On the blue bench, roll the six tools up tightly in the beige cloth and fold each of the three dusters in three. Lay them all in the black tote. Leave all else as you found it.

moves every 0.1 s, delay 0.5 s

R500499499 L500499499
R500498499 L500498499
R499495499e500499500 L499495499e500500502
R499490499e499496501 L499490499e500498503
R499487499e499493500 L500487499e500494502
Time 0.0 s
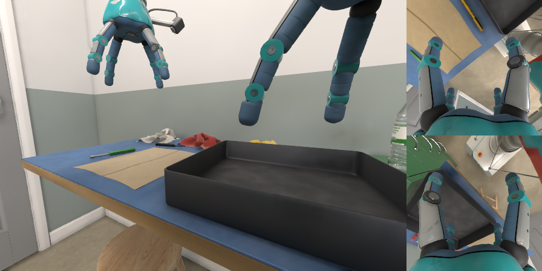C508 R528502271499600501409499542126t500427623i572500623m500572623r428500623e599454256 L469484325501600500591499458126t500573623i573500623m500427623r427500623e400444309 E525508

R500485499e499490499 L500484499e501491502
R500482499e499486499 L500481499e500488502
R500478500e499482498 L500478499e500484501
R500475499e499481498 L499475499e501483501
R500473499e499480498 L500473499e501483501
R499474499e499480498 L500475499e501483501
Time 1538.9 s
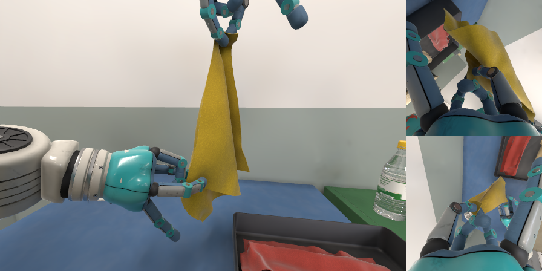C512 R510476317516585550428545446000t500497619i598500606m500509624r517500579e571447284 L497531309586527543455500589000t500504620i598500607m500491623r517500579e387484291 E506512

hold
hold
hold
hold
hold
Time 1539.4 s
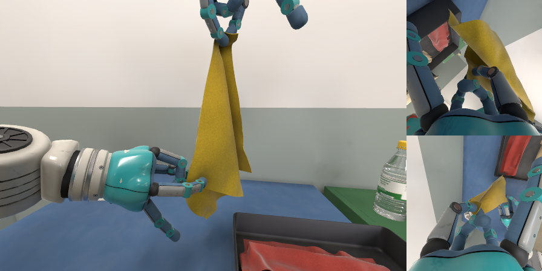C512 R510476317516585550428545446000t500497619i598500606m500509624r517500579e571447284 L497531309586527543455500589000t500504620i598500607m500491623r517500579e387484291 E506512

hold
hold
hold
hold
hold
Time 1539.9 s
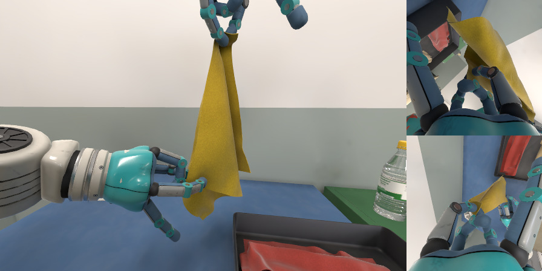C512 R510476317516585550428545446000t500497619i598500606m500509624r517500579e571447284 L497531309586527543455500589000t500504620i598500607m500491623r517500579e387484291 E506512

hold
hold
hold
hold
hold
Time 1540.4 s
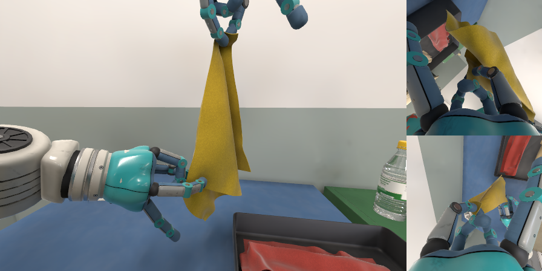C512 R510476317516585550428545446000t500497619i598500606m500509624r517500579e571447284 L497531309586527543455500589000t500504620i598500607m500491623r517500579e387484291 E506512

hold
hold
R503499499499498499500 L499495500500501504500
R508500498498495499500e511495497 L498491500501501507500
R514500497498492498500e519490494 L497487501501502511500
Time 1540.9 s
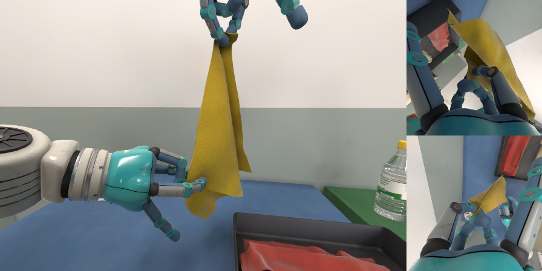C512 R510476317516585550428545446000t500497619i598500606m500509624r517500579e571447284 L497531309586527543455500589000t500504620i598500607m500491623r517500579e387484291 E506512

R517500497497490497500e522490493 L495485502501503514500
R518501497496490497500e523491492 L494483502501503515500
R518502497496490497500e523491491 L494483502501503515500
R520502497496489497500e524492490 L494483502501503515500
R521503497496489497500e524498492 L495483502501503515500
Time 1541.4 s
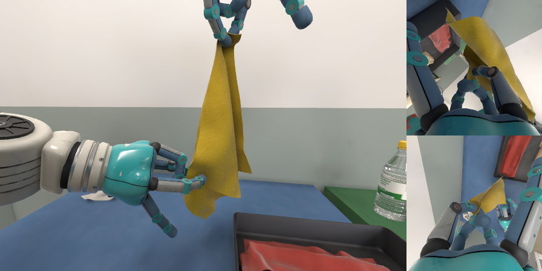C512 R513477316514586549433545441000t500497619i598500606m500509624r517500579e576445283 L496528310584535542457495590000t500504620i598500607m500491623r517500579e389474292 E506512

R521504497496490497500 L496483502501503516500
R521504497497490497500 L497482503501503516500
R521505496498490497500 L499482503501503515500
R520506496498490497500 L500482502501502515500
R520506496498491497500 L501483503502502515500
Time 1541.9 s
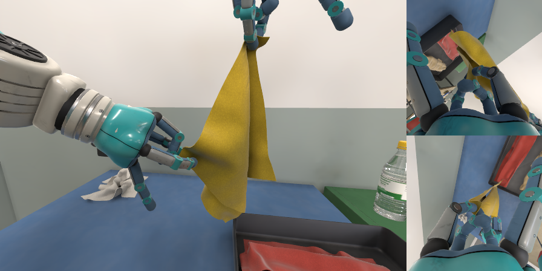C512 R523478315510588546448544427000t500497619i598500606m500509624r517500579e589441278 L493521311575554538465484592000t500504620i598500607m500491623r517500579e397445289 E506512

R520506496498492498500 L503484503502503515500
R520506496498492498500 L504485503502503515500
R520506496498493497500 L506484502502502515500
R518506496499494497500 L507485501502502513500e548483467
R516505497499494498500 L506487501501502512500e533491476
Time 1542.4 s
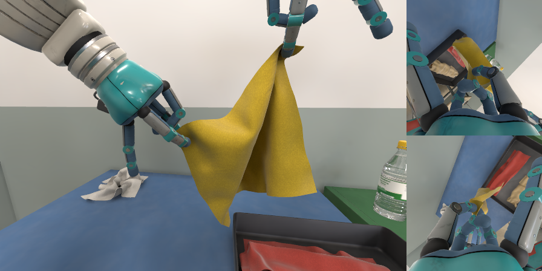C512 R534482314507590542466542416000t500497619i598500606m500509624r517500579e601445275 L492512312558573536476474593000t500504620i598500607m500491623r517500579e418417275 E506512

R516505498498494498500 L504488503501502512500e527495480
R518505497498493498500 L506486504502502513500e528497480
R520505496499494499500 L509485502502502515500e528499481
R521504496 L510485501502502515500e526502484
R520504496499500500500 L510486501502503514500e523504487
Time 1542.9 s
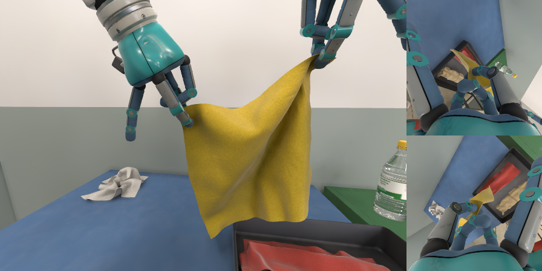C512 R546486312505591540480540411000t500497619i598500606m500509624r517500579e611449271 L495504314537586536490466593000t500504620i598500607m500491623r517500579e444405257 E506512

R520504497 L511488501502503514500e522505491
R521504497499500500500 L515491500501502512500e519506497
R522503496499500500500 L521492498500501507500e513507503
R521503496498500500500 L525495497499501503500e508508509
R520502497 L527498497498500501500e506508513
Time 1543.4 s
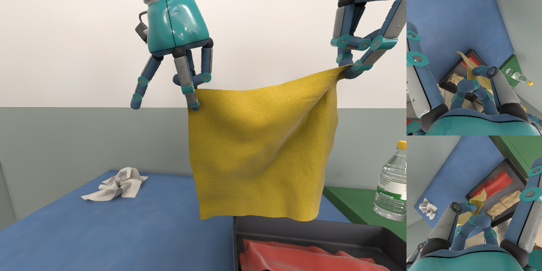C512 R555490310504592539488539409000t500497619i598500606m500509624r517500579e620452265 L498498315517591537503462592000t500504620i598500607m500491623r517500579e458405248 E506512

R521503497 L528500496498500500500e506509515
R521503496499500500500 L529501495e506510516
R520503496 L528500495499500500500e506511515
R518502497499500500500 L525500495e507511514
R515502497 L521500496499500500500e506510511
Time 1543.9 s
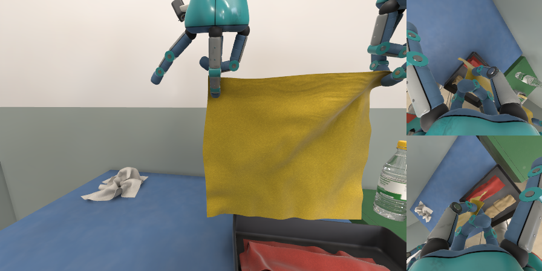C512 R567492309504593536488536408000t500497619i598500606m500509624r517500579e629454256 L509494315504593537512463592000t500504620i598500607m500491623r517500579e465409250 E506512

R512501498 L515500497e505508508
R507500498 L509500498
L504498499
R500499499 L501498499
L500499499
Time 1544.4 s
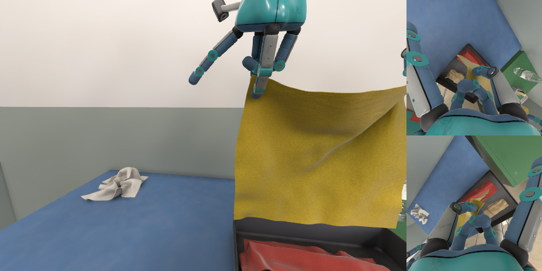C512 R578494307504594535488535407000t500497619i598500606m500509624r517500579e635456247 L524495313503594535511465593000t500504620i598500607m500491623r517500579e469414258 E506512

hold
hold
hold
hold
hold
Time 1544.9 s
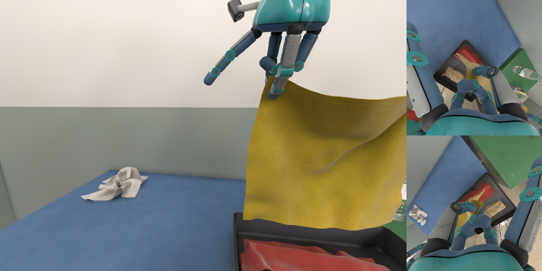C512 R581495307504594535488535407000t500497619i598500606m500509624r517500579e635456246 L527495312503594534511465593000t500504620i598500607m500491623r517500579e470416259 E506512

E493503
E470513
E439527
E411540
E400546
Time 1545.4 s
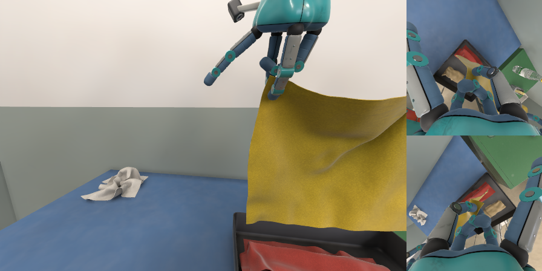C512 R581495307504594535488535407000t500497619i598500606m500509624r517500579e635456246 L527495312503594534511465593000t500504620i598500607m500491623r517500579e470416259 E506512

E408542
E436529
hold
hold
hold
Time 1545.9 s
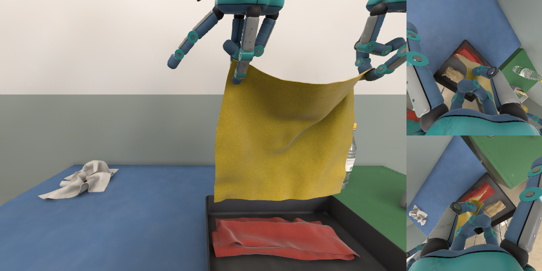C516 R565495321499594535502535406000t500497619i598500606m500509624r517500579e628456268 L511495318498594535498465594000t500504620i598500607m500491623r517500579e462416257 E490518

hold
hold
hold
hold
hold
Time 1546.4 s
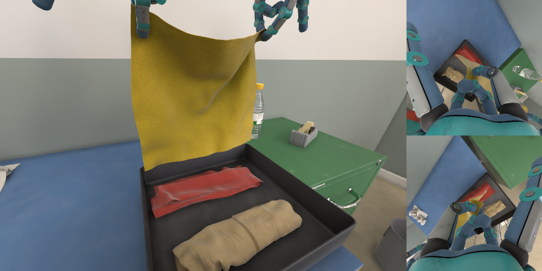C526 R527489336485594531539535415000t500497619i598500606m500509624r517500579e606450313 L479489313485594531461465585000t500504620i598500607m500491623r517500579e458410237 E474526

hold
hold
hold
Le491501504
Le481503509
L500499499499501499500e477506511
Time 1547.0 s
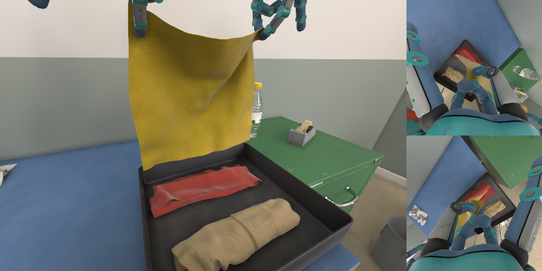C526 R526489336485594531539535415000t500497619i598500606m500509624r517500579e605450314 L478489313484594531460465585000t500504620i598500607m500491623r517500579e458410237 E474526

L501499499e476508512
L501499499500500500500e476510513
R501498499 L501499499e477512513
R500500500 L500500500e480513512
R499502502 L499502503e487511510
R499504505 L497504506e493509508
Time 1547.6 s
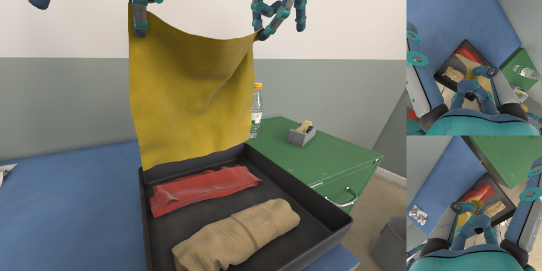C526 R526489336485594531539535415000t500497619i598500606m500509624r517500579e605450314 L478489313485594530460466585000t500504620i598500607m500491623r517500579e449412241 E474526

R498506507 L496507509e496509507
R497508509 L495508511
R497509510 L494509511
R497510509 L494509511
R497510508 L494510511
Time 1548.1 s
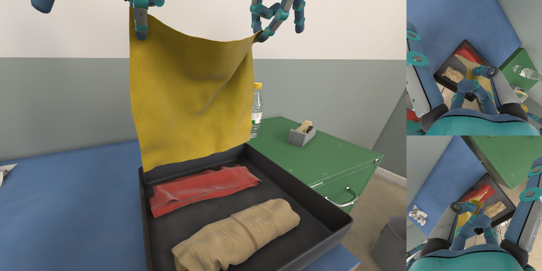C526 R526490338485594531539535415000t500497619i598500606m500509624r517500579e605451314 L477491314485594530460466585000t500504620i598500607m500491623r517500579e440418247 E474526

R498510507 L494510511
R498511506 L495511509
R499512504 L496513506
R500513502 L498515503
R501513501 L499515502
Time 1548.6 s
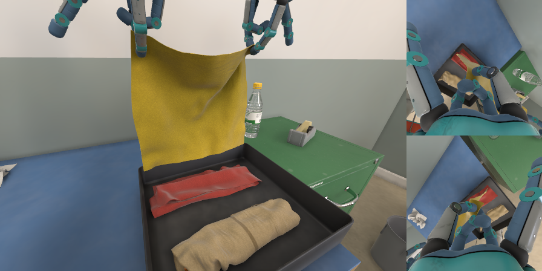C526 R524496343485594531540535415000t500497619i598500606m500509624r517500579e603454316 L474496321485594530460466585000t500504620i598500607m500491623r517500579e439424251 E474526

R500511501 L499513502
R500509500 L499511501
R500507500 L499508500
R501504500 L500505500e496506503
hold
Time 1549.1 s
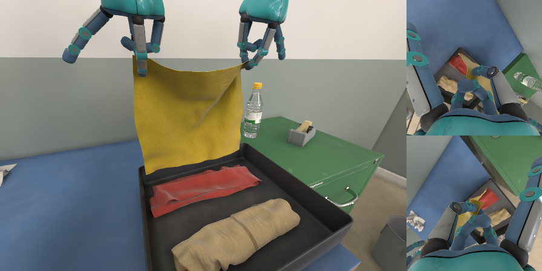C526 R524504346485594531540535415000t500497619i598500606m500509624r517500579e603457317 L471505324485594530460466585000t500504620i598500607m500491623r517500579e439429254 E474526

R500500499
R500499499
hold
hold
hold
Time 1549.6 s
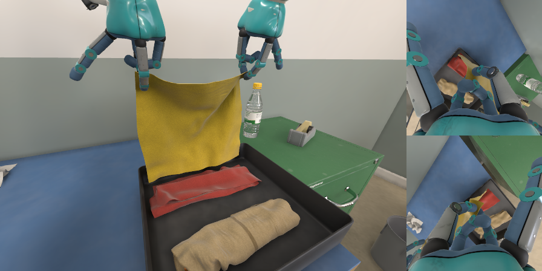C526 R524508346485594531540535415000t500497619i598500606m500509624r517500579e603459318 L471509325485594530460466585000t500504620i598500607m500491623r517500579e438432256 E474526

hold
hold
hold
hold
hold
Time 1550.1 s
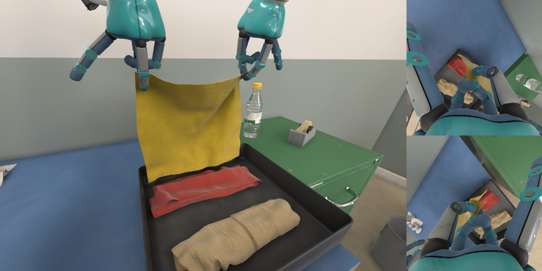C526 R524508346485594531540535415000t500497619i598500606m500509624r517500579e603459318 L471509325485594530460466585000t500504620i598500607m500491623r517500579e438432256 E474526

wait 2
R500502499 L500502499
R500505499 L501506498e496506503
R501509498 L502509497e493511505
R502511496 L502511496
R503510493 L503510492
R505508491 L504509490
R506507490 L505508489
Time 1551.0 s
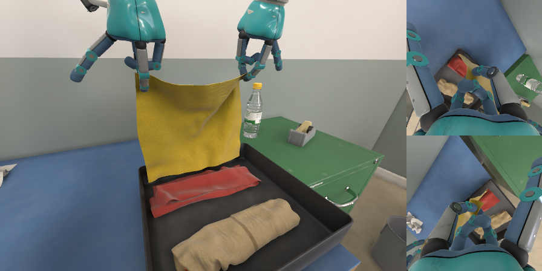C526 R524509346485594531540535415000t500497619i598500606m500509624r517500579e603459318 L471511325485594530460466585000t500504620i598500607m500491623r517500579e437433257 E474526

R505507489 L505508489
R505508489 L505507489e498502501
R505509490 L506507489e495505502
R505508490 L506508489e497505502
R505508489 L505508489
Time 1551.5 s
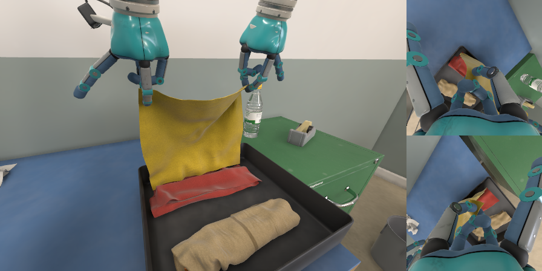C526 R525515342485594531540535415000t500497619i598500606m500509624r517500579e605461317 L473517321484594530460466585000t500504620i598500607m500491623r517500579e437435258 E474526

R506508489 L505507489
R506508489 L505507489e499504502
R505507490 L505508488e495508503
R504507490 L505508489
R505508489 L505508489
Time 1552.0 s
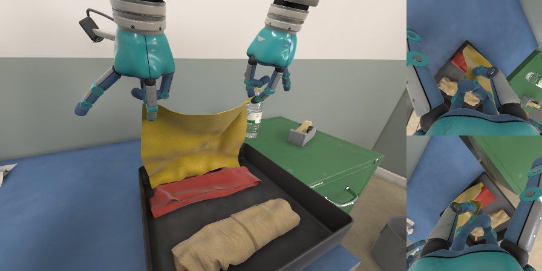C526 R528520337485594531540535415000t500497619i598500606m500509624r517500579e608463316 L476522316484594530460466585000t500504620i598500607m500491623r517500579e436436258 E474526

R506508489 L506507489
R506508489 L506507489e498507503
R505507490 L505508489e494511504
R504507491 L504507490e497508503
R504506491 L504506491
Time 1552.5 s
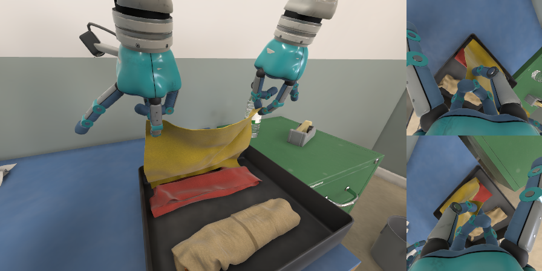C526 R531526331485594531540535415000t500497619i598500606m500509624r517500579e610464314 L479527309484594530460466585000t500504620i598500607m500491623r517500579e436438259 E474526

R504504493 L504504492500501500500
R503502495 L503503494
R501501497 L501501497
hold
hold
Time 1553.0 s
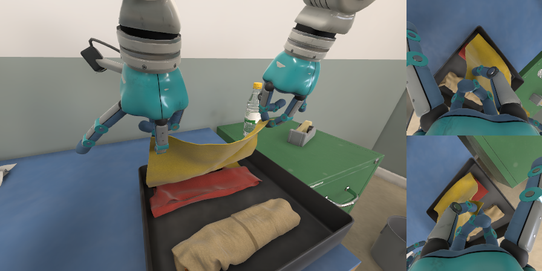C526 R533530326485594531540534415000t500497619i598500606m500509624r517500579e612465313 L481531305484594530460466585000t500504620i598500607m500491623r517500579e436442261 E474526

hold
hold
hold
hold
hold
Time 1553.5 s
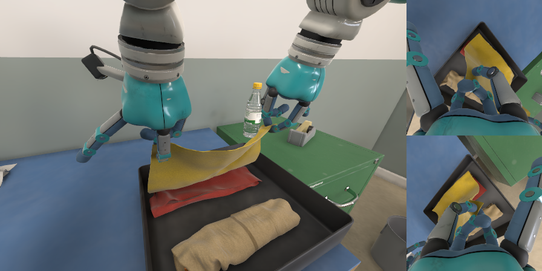C526 R534531325485594531540534415000t500497619i598500606m500509624r517500579e612466313 L482532303485594530461466585000t500504620i598500607m500491623r517500579e436442261 E474526

hold
hold
hold
hold
hold
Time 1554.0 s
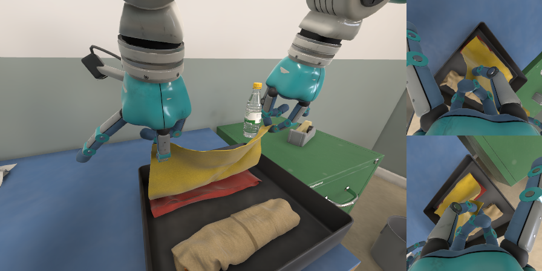C526 R534531325485594531540534415000t500497619i598500606m500509624r517500579e612466313 L482532303485594530461466585000t500504620i598500607m500491623r517500579e436442261 E474526

hold
R501498498 L501498498
R502497497 L501497497
R502496496 L502496496
R502496494 L503496495
R501496493e505518499 L503496494
R502495494e506541498 L503496494e500498499
R501496494500499500500e503559497 L502496495e501496499
R503496496500500501500e498571492 L502496496
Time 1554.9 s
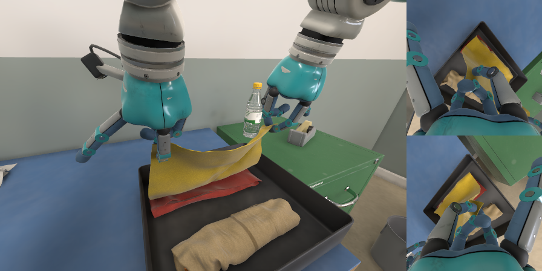C526 R535530324485594531540534415000t500497619i598500606m500509624r517500579e613465312 L482532302485594530461466585000t500504620i598500607m500491623r517500579e436441261 E474526

R504496497e492573489 L502497496
R505497498500502500500e485565489
R503498499e487541492 L501498498
Re495515497 L500498499
hold
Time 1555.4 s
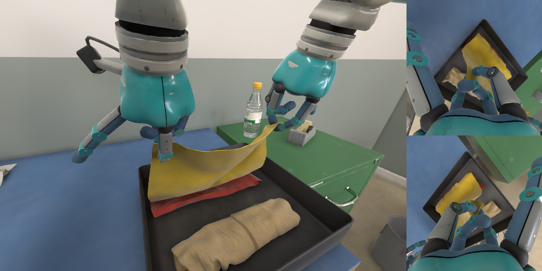C526 R535529321485594531541534416000t500497619i598500606m500509624r517500579e614489311 L483530300485594531461466585000t500504620i598500607m500491623r517500579e437439260 E474526

hold
hold
hold
hold
R501497498499500500500 L500498499499500499500
